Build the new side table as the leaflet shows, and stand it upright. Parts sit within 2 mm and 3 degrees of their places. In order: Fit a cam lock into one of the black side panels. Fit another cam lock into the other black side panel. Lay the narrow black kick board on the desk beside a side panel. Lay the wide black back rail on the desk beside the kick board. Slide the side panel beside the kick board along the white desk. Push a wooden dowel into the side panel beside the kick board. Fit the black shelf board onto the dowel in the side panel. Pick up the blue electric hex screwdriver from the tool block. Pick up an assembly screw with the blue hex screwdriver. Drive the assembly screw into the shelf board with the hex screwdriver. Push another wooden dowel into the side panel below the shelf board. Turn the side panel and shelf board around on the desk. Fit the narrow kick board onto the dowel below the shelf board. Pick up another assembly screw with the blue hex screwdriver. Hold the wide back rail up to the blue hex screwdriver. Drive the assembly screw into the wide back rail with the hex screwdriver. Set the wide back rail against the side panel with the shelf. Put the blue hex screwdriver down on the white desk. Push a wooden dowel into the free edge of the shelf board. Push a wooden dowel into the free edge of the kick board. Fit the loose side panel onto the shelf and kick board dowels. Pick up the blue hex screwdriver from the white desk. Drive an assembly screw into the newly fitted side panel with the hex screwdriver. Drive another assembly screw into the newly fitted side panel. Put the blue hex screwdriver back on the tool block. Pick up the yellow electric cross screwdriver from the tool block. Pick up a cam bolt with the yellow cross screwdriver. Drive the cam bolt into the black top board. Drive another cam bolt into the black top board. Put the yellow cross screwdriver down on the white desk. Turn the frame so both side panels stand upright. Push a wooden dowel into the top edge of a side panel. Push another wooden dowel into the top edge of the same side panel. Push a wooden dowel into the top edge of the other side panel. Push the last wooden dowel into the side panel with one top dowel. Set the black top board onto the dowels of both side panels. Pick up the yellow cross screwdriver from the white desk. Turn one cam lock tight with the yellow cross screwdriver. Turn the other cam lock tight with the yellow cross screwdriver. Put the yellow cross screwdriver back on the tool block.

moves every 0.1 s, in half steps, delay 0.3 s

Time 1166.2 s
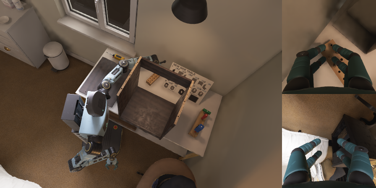C566 R470960262496587450600500492040t519472631i519528631m481528631r481472631e404890263 L583909495540591508520500402015t519516631i519484631m481485631r481515631e491850463

L499508498
L497508500
L496508498
L496508498
L499508498
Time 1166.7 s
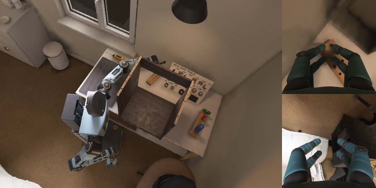C566 R470960262496587450600500492040t519472631i519528631m481528631r481472631e404890263 L583912495540591508520500402015t519516631i519484631m481485631r481515631e491851462

L499498498
Lr500501500
hold
hold
hold
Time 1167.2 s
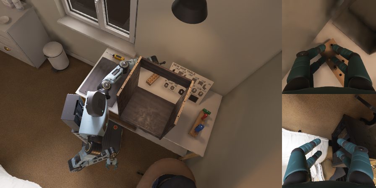C566 R470960262496587451600500492040t519472631i519528631m481528631r481472631e404890263 L583913495540591508520500402015t519516631i519484631m481485631r481515631e491852462

hold
Lt500497500i500502500m500501501r500499501
Lt500494499i500505500m500504500r500496500
Lt500494500m500505500r500495500
Lt500495500i500505500m500505500r500495500
Lt500495500i500505500m500505500r500495500
Lt500495500i500505500m500505500r500495500
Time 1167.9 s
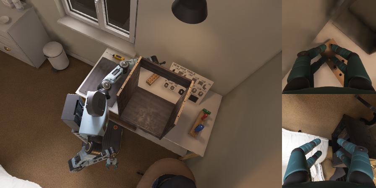C566 R470960262496587450600500492040t519472631i519528631m481528631r481472631e404890263 L583913495540591508520500402008t519512631i519487631m481487631r481513631e491852462

Li500505500m500500499r500500499
Lt500498499i500503499m500505498r500495498
Lt500496497i500507496m500509496r500491496
Lt500498498i500504497m500506498r500494498
hold
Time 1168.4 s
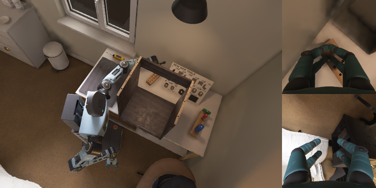C566 R470960262496587450600500492040t519472631i519528631m481528631r481472631e404890263 L583913495540591508520500402000t519506632i519492632m481489631r481511631e491852462

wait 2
Lt500499499i500502499m500504498r500496498
Lt500503500i500499500m500501499r500499499
Lt500506501i500496501m500498500r500502500
Lt500506501i500495501m500498500r500502500
Lm500498500r500502500
Lm500498500r500502500
L496496498i500499500
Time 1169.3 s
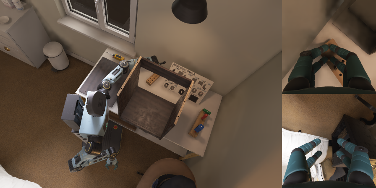C566 R470960262496587450600500492040t519472631i519528631m481528631r481472631e404890263 L583913495540591508520500402003t519510631i519491631m481489631r481511631e491852462

hold
L494496500
hold
hold
hold
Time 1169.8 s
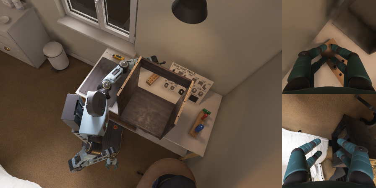C566 R470960262496587450600500492040t519472631i519528631m481528631r481472631e404890263 L583913495540591508520500402009t519513631i519488631m481487631r481513631e491852462

Lr500499500
Lt500494500i500505500m500504500r500495500
L499496496
Lt500494500i500505500m500505500r500495500
Li500503500m500501500r500499500
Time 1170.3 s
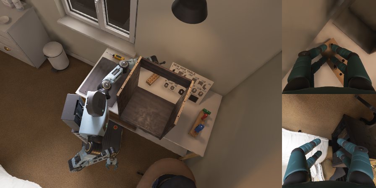C566 R470960262496587450600500492040t519472631i519528631m481528631r481472631e404890263 L583913495540591508520500402008t519512631i519488631m481487631r481513631e490852463

Lt500497498i500505497m500506497r500494497
Lt500493496i500512494m500512494r500487494
Lt500489493i500518490m500519490r500481490
Lt500495498i500509496m500510496r500490496
Lt500499500i500502499m500504499r500496499
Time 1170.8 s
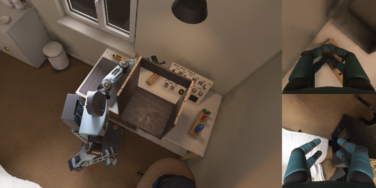C566 R470960262496587450600500492040t519472631i519528631m481528631r481472631e404890263 L583913495540591508520500402000t519506631i519493631m481490631r481510631e490852463

Lt500500499
Lt500500499i500502499r500496498
Lt500499499r500495498
hold
hold
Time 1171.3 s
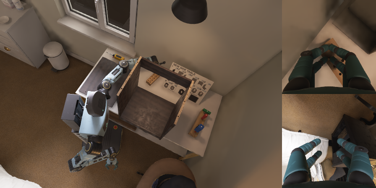C566 R470960262496587450600500492040t519472631i519528631m481528631r481472631e404890263 L583912495540591508520500402000t519506630i519493630m481490631r481510631e490852463

L499496498
L499492498
L499488498
L496482498t500498500i500503499
L496478498
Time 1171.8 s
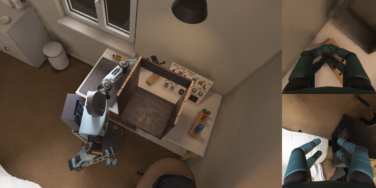C566 R470960262496587450600500492040t519472631i519528631m481528631r481472631e404890263 L583912495540591508520500402000t519507630i519493630m481489631r481510631e490852463

L497474500
L499470498t500498499
L499466498
L499462498t500498499
L497466500
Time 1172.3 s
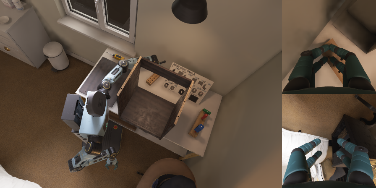C566 R470960262496587450600500492040t519472631i519528631m481528631r481472631e404890263 L583909495540591508520500402000t519507631i519493630m481489631r481510631e490851463

hold
hold
hold
hold
R499498498 L497496497
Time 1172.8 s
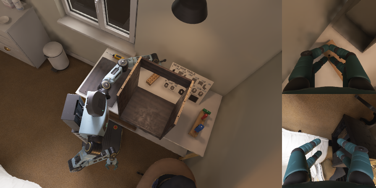C566 R470960262496587450600500492040t519472631i519528631m481528631r481472631e404890263 L583903495540591508520500402000t519506630i519493630m481489631r481510631e489849464

R499492498e500492500 L497490497e500492500
R499484498e500484500 L497482497e500482500
R499474498e500474500 L499472498e502472499
R499466498e500464500 L499462498e502462499
R499456498e500454500 L499452498e502454499
R499446498e500446500 L497442497e502448499
R497436500e499442498 L497434497e500442500
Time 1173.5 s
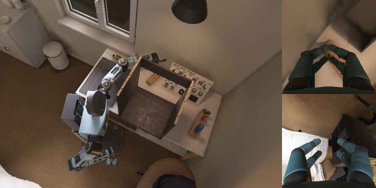C566 R470958262496587450600500492040t519472631i519528631m481528631r481472631e404888263 L583901495540591508520500402000t519506630i519493630m481489631r481510631e489847464

R497434500e499442498 L497432497e500442500
R499436498e499444498 L499432498e500442500
R499442498e500446500 L499438498e502444499
R499444498e500446500 L499442498e502446499
R499444498e500446500 L499442498e500446500
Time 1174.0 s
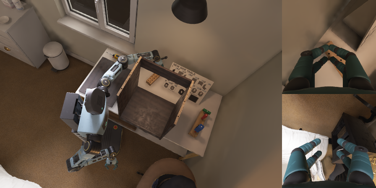C566 R470947262496587451600500492040t519472631i519528631m481528631r481472631e404877263 L583890495540591508520500402000t519506630i519493630m481489631r481510631e489836464

R499446498e500446500 L497444500e500446500
R499446498e500446500 L496442498e500446500
R497448500e501446502 L496444498e500446500
R497446500e500444500 L497442497e500444500
R497446500e500444500 L499444498e502444499
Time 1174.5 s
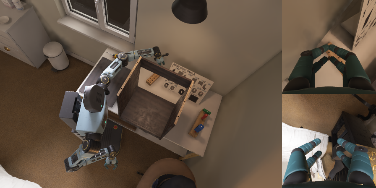C566 R470935262496587451600500492040t519472631i519528631m481528631r481472631e404866263 L583878495540591508520500402000t519506630i519493630m481489631r481510631e489825464

R499444498e500444500 L499442498e502444499
R499444498e500444500 L499442498e502444499
R497442497e500444500 L497440497e500444500
R497444497e500444500 L497442497e500444500
R497446497e500446500 L496444498e500444500
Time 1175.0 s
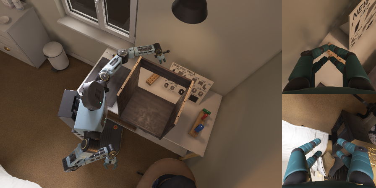C566 R470924262496587450600500492040t519472631i519528631m481528631r481472631e404854263 L583867495540591508520500402000t519506630i519493630m481489631r481510631e489813464

R499450498e501448502 L497446500e502446499
R499448498e501448502 L499444498e502446499
R499448498e501446502 L497444497e502448499
R499442498e500444500 L497440497e500444500
R497442500e500444500 L497440497e500444500
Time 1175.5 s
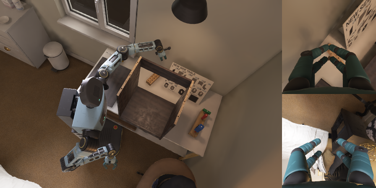C566 R470912262496587450600500492040t519472631i519528631m481528631r481472631e404843263 L583855495540591508520500402000t519506630i519493630m481489631r481510631e489802464

R497444500e500444500 L496440498e500444500
R497444500e500444500 L497440497e502444499
R499444498e500444500 L499442498e502444499
R499444498e500444500 L499442498e502444499
R497446497e500444500 L497442497e500444500
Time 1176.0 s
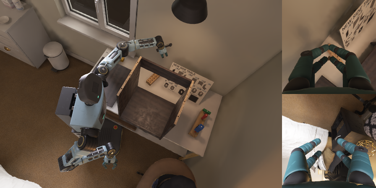C566 R470901262496587451600500492040t519472631i519528631m481528631r481472631e404832263 L583844495540591508520500402000t519506630i519493630m481489631r481510631e489791464

R497446497e500444500 L496442498e500444500
R497446497e500444500 L496444498e500444500
R499450498e501446502 L496448498e502446499
R499456498e504448502 L497454497e502448499
R499466498e503458500 L497462497e502458499
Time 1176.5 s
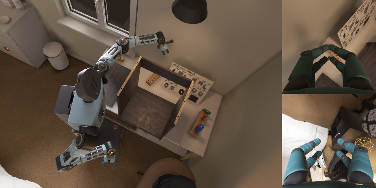C566 R470890262496587450600500492040t519472631i519528631m481528631r481472631e404820263 L583832495540591508520500402000t519506630i519493630m481489631r481510631e489779464

R499476498e501470502 L497474497e502470499
L497484497
hold
hold
hold
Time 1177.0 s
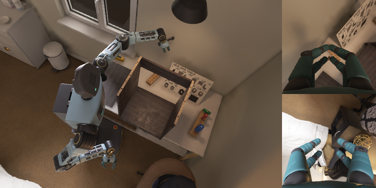C566 R470881262496587450600500492040t519472631i519528631m481528631r481472631e404811263 L583824495540591508520500402000t519506630i519493630m481489631r481510631e489770464

L497476481500504500500
L498456463500506500500
L497430440500512500500
L495414423500514500500
L497404409500516500500
L497398400500518500500
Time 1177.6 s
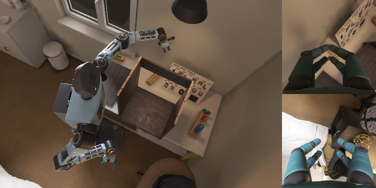C566 R470881262496587450600500492040t519472631i519528631m481528631r481472631e404810263 L583821493540591508519500402000t519506630i519493630m481489631r481510631e488768465

L499398396500518500500
L498398392498520501500
L498400389498520501500
L499402386498522501500
L497406385500522500500
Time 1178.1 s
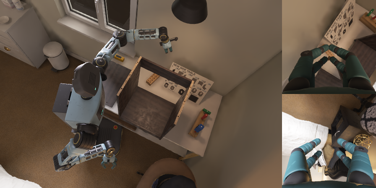C566 R470881262496587450600500492040t519472631i519528631m481528631r481472631e404810263 L583803475541591504508501400000t519506630i519493630m481489631r481510631e485764467

Re499500498 L498410382500522500500e536476478
L498414379500522500500
L498416376500522500500
L497420375498522501500
L497426372498522501500
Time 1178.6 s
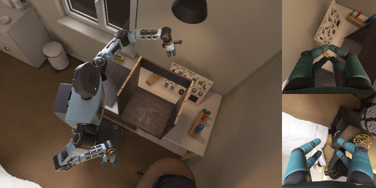C566 R470881262496587450600500492040t519472631i519528631m481528631r481472631e404810263 L583784453541591498494501400000t519506630i519493630m481489631r481510631e490761464

L499432371498524501500
L499436368500524500500
L499444365500524500500
L498448364499524498500e549472438
L498456361499526498500e547470435
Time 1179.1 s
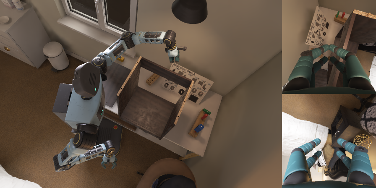C566 R470881262496587450600500492040t519472631i519528631m481528631r481472631e404810263 L584768427540591491478500402000t519506630i519493630m481489631r481510631e500756456

L498464361499526498500e543470433
L497472359500526500500
L497478356500526500500
L497488356500526500500
L499494355499526498500
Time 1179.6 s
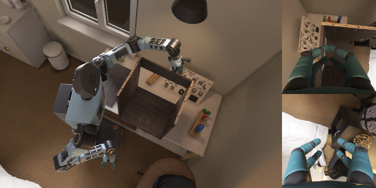C566 R470880262496587450600500492040t519472631i519528631m481528631r481472631e404810263 L584758399538591485461500408000t519506630i519493630m481489631r481510631e511750443

L497504356499526498500
R497498500 L498512358499526498500
L497520359499526498500e518492409
L498526361499526498500
L499532368499524498500
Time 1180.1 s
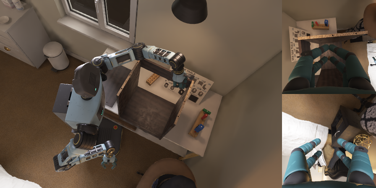C566 R470881261496587451600500492040t519472631i519528631m481528631r481472631e404810263 L584756370534592478445501416000t519506630i519493630m481489631r481510631e519746426

L498536379499522498500
L500540403499518498500
L503542429499514498500
L507544455
L509544477
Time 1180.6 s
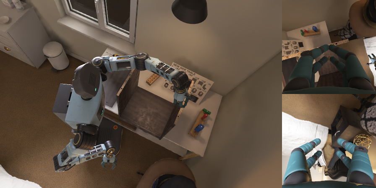C566 R470880261496587451600500492040t519472631i519528631m481528631r481472631e404810263 L584760344530592473432500426000t519506630i519493630m481489631r481510631e521745406

L508532491
hold
hold
hold
hold
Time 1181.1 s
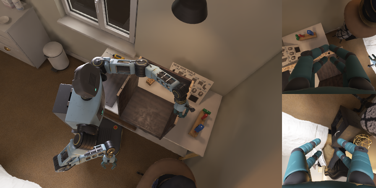C566 R470880261496587451600500492040t519472631i519528631m481528631r481472631e404810263 L586770331528592471427501432000t519506630i519493630m481489631r481510631e522749398

hold
hold
L497500505
L495500507
hold
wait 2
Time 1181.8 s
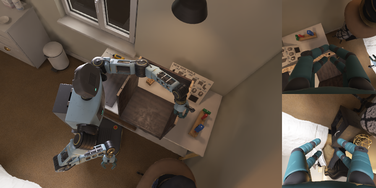C566 R470880261496587451600500492040t519472631i519528631m481528631r481472631e404810263 L586771331528591471427501432000t519506630i519493630m481489631r481510631e522749398

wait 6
L500506500
L503514497
L503520495
L503520495
L502518496
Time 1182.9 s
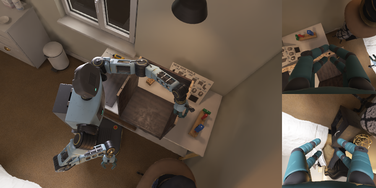C566 R470880261496587451600500492040t519472631i519528631m481528631r481472631e404810263 L586771331528591471427501432000t519506630i519493630m481489631r481510631e522749399

L500514500
L498510501
L497506503
L497506503
hold
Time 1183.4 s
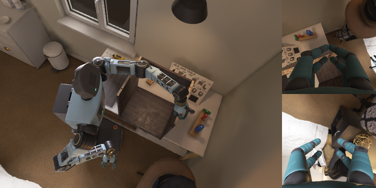C566 R470880261496587451600500492040t519472631i519528631m481528631r481472631e404810263 L587775330528592471427500432000t519506630i519493630m481489631r481510631e522751398

L497506503
hold
L496506501
L496504501
L496504501
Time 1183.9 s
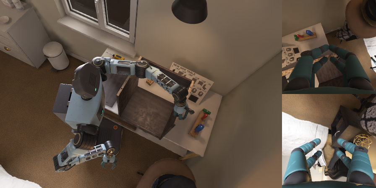C566 R470880261496587451600500492040t519472631i519528631m481528631r481472631e404810263 L587776330528591471427501432000t519506630i519493630m481489631r481510631e522752398

L497504500m500504498
L498506501
hold
L497504503
hold
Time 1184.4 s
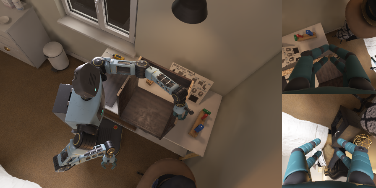C566 R470880261496587451600500492040t519472631i519528631m481528631r481472631e404810263 L587777329528591471427501432000t519506630i519493630m481490631r481510631e522753398

hold
hold
hold
Li500502499m500504499r500496498
Lt500502500i500499500m500501500r500499499
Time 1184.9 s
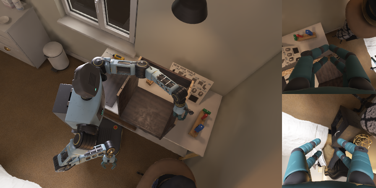C566 R470880261496587451600500492040t519472631i519528631m481528631r481472631e404810263 L587778329528592471427501432000t519506630i519493630m481490631r481510631e522753398

Lt500506500i500495500m500498500r500503499
Lt500507501i500493501m500497500r500504500
Lm500497500
Li500497500
L497496503
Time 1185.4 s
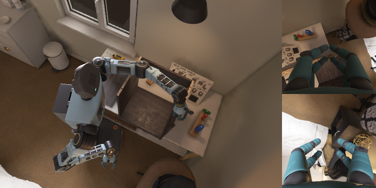C566 R470880261496587451600500492040t519472631i519528631m481528631r481472631e404810263 L587778329528592471427501432003t519510630i519491631m481488631r481512631e522753398

L497492503
L497484503
L496468501
L500464503
L508470506
L513484510
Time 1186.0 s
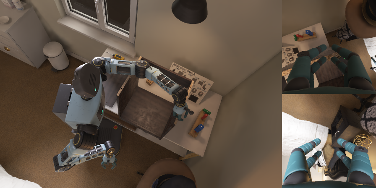C566 R470880261496587451600500492040t519472631i519528631m481528631r481472631e404810263 L587777329528591471427501432011t519514631i519486631m481486631r481514631e522753398

L516494516
L512500514
hold
L501502507
L498500504
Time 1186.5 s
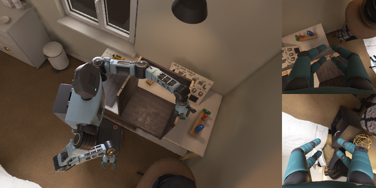C566 R470880261496587451600500492040t519472631i519528631m481528631r481472631e404810263 L589773330528592471427500432011t519514631i519486631m481486631r481514631e522750396

hold
hold
L497502503
L497504503
L497508503
L497510503
